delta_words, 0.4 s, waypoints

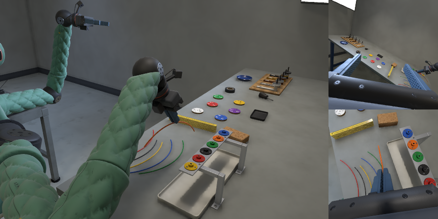R 44 388 792, 41 86 31, 75 -12 -66, 3. L -314 153 1407, 98 7 -18, -16 -15 -97, 110. Camera 1408, 1 41 91, 100 -2 0

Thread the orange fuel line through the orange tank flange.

R right 27 up 55 near 13 tipnear 11 tipleft 1 close 3 L right 0 tipaway 0
